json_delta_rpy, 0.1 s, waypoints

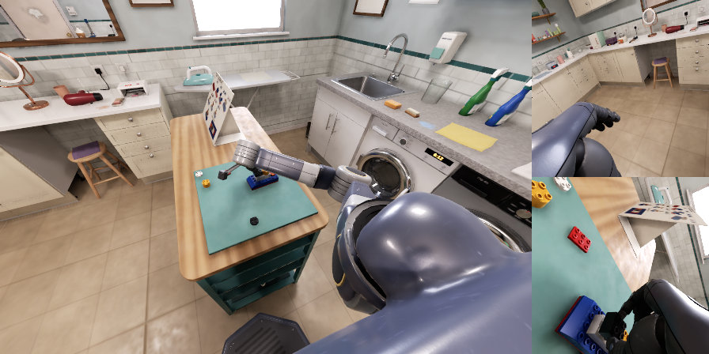R 566 -306 88, -5 -43 -90, 99 -12 0, 13, tips 15 28 124, 15 68 125, 6 45 63, -10 43 56, -22 41 51. L 234 390 245, 35 -17 -92, -79 -58 -19, 96, tips 15 12 123, 21 -106 124, 4 -106 125, -13 -107 122, -28 -104 102. Base. Head -33 45. Camera 100 -44 591, 59 -39 -71, -55 -84 0

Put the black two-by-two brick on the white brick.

{"right": {"position": {"x": -0.9, "y": -4.7, "z": -1.6}, "grip": 0.01, "thumb": {"thumb_x": 2.7, "thumb_y": 24.1, "thumb_z": -8.4}, "index": {"index_x": 4.2, "index_y": -24.8, "index_z": -8.8}, "middle": {"middle_x": 0.0, "middle_y": 0.0, "middle_z": -0.1}, "ring": {"ring_x": -0.1, "ring_y": 0.3, "ring_z": -0.3}, "little": {"little_x": 0.7, "little_y": -0.9, "little_z": 0.8}}, "left": {"position": {"x": -0.2, "y": 0.0, "z": 0.0}, "rotation": {"roll": 0.0, "pitch": -0.1, "yaw": 0.0}}, "base": {"forward": -0.2, "left": -0.2, "turn_left": 0.0}, "head": {"pan": 0.4, "tilt": 0.0}}
